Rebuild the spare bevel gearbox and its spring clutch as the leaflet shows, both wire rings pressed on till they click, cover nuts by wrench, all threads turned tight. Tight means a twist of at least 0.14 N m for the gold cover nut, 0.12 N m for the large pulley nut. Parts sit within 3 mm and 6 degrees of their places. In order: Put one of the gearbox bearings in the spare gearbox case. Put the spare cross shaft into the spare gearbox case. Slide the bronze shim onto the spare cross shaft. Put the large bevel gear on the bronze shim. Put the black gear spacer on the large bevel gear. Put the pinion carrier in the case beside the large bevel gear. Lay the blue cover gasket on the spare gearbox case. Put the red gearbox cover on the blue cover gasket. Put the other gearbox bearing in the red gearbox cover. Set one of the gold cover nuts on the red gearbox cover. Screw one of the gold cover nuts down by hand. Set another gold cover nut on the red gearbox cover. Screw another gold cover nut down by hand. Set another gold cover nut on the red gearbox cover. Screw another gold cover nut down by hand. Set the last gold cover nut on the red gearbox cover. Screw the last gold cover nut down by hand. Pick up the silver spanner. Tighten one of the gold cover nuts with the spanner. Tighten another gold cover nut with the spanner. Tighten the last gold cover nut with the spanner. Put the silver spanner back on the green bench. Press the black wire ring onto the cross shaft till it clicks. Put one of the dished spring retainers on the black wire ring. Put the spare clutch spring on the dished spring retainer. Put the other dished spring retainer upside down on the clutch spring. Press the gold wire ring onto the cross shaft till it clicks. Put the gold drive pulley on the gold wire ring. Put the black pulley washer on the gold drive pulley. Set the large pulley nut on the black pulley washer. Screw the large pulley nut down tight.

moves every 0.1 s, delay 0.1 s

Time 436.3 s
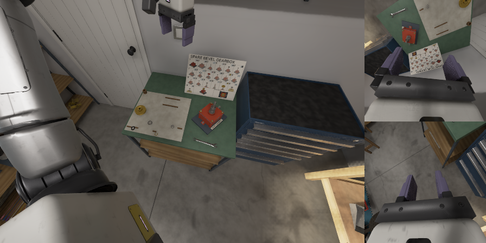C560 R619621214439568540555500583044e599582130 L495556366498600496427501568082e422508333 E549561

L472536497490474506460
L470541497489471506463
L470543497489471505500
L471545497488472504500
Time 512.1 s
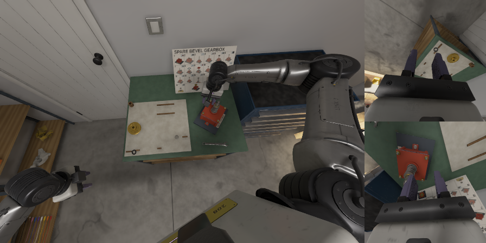C568 R531644338495599486403499526045e607578324 L406636242500600500456500590036e376591166 E472568

R442509488491518504500e458512515
R442510489491517504500e459512512
R443510490491517505500e460514509
R443511490492517506500
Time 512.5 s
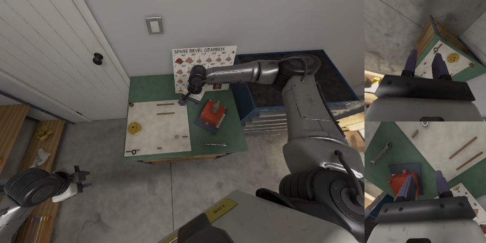C568 R507648333485596475413499550045e589583329 L406636242500600500456500590036e376591166 E472568

R443513489492518507500
R443513490493517507500
R444515490493517507500
R443515491494517508500
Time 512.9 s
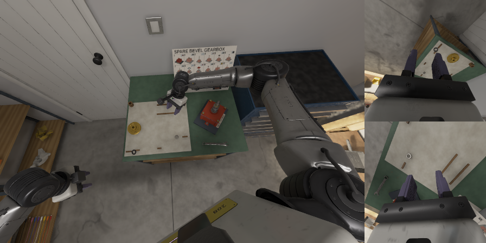C568 R483653329470591470428499570045e573592330 L406636242500600500456500590036e376591166 E472568

R444516491494518509500
R445516492495517509500
R445518492496517509500e463519490
R444519492496517509500
